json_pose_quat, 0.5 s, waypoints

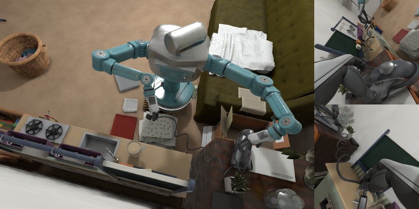R 613 -44 837, 28 13 -95, 86 40 31, 1, tips 17 36 126, 22 52 126, 5 52 124. L 669 472 874, 26 9 -96, -33 94 0, 82, tips 15 2 125, 22 -96 126, 4 -95 126. Camera 1023 14 1798, -46 -6 -89, -23 97 5
{"right": {"position": [0.613, -0.044, 0.837], "rotation": [0.086, 0.532, 0.832, 0.132], "gripper": 0.001, "thumb": [0.017, 0.036, 0.126], "index": [0.022, 0.052, 0.126], "middle": [0.005, 0.052, 0.124]}, "left": {"position": [0.669, 0.472, 0.874], "rotation": [0.136, -0.167, 0.976, 0.024], "gripper": 0.082, "thumb": [0.015, 0.002, 0.125], "index": [0.022, -0.096, 0.126], "middle": [0.004, -0.095, 0.126]}}

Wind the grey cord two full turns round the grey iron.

{"right": {"position": [0.613, -0.043, 0.837], "rotation": [0.087, 0.532, 0.832, 0.132], "gripper": 0.000, "thumb": [0.019, 0.070, 0.111], "index": [0.019, 0.030, 0.117], "middle": [0.005, 0.048, 0.121]}, "left": {"rotation": [0.136, -0.167, 0.976, 0.023], "gripper": 0.050, "thumb": [0.020, -0.022, 0.127], "index": [0.024, -0.084, 0.128], "middle": [0.003, -0.087, 0.129]}}
